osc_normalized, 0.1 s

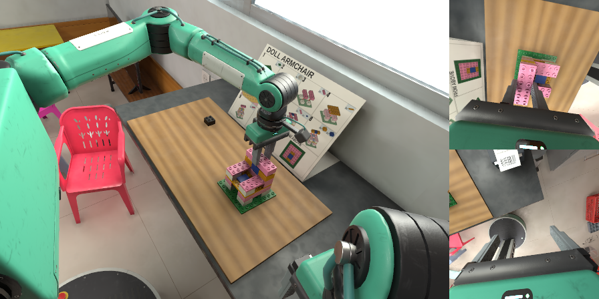R 443 -334 268, 0 0 -100, 0 -100 0, 110. L 621 69 131, 1 0 -100, -99 -17 -1, 31. Base. Camera 288 -346 642, 34 64 -69, 92 -39 8

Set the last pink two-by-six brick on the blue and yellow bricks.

[0.000, 0.000, 0.000, 0.000, 0.000, 0.000, -1.00, 0.002, -0.001, -0.016, 0.000, 0.000, 0.000, 0.62, 0.000, 0.000, 0.000]
